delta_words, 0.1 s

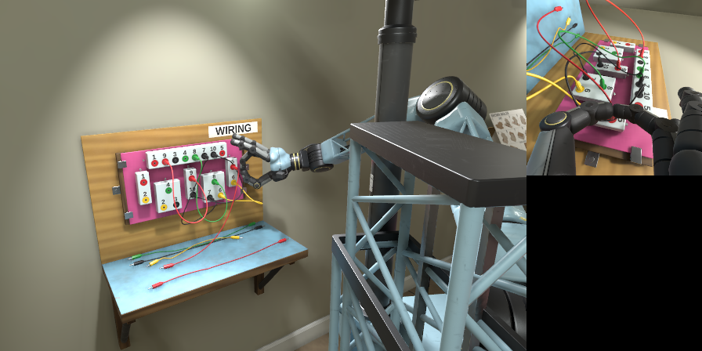R -83 336 1185, -99 14 3, -14 -99 -10, 0, tips 0 -12 156, 30 110 168, 0 6 158, -30 111 168. Base. Camera 1342, 0 29 96, 100 1 0

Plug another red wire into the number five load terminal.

R right 4 down 1 near 5 tipaway 0t500506497i500499501m500491495r500499501
